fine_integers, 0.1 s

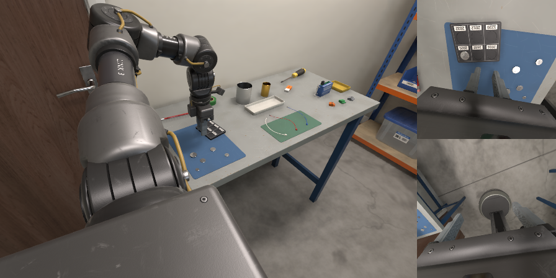R 454 45 294, 0 0 -100, 0 -100 0, 110. L 322 680 42, 1 0 -100, 0 -100 0, 27. Camera 84 79 545, 31 70 -65, 92 -40 0
45425,4521,29442,31400,15,-16,11000,32186,68005,4233,-31390,0,-177,2699

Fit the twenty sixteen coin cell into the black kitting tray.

45466,4451,29434,31410,15,-4,11000,29931,62560,4376,-31433,-23,-94,2699
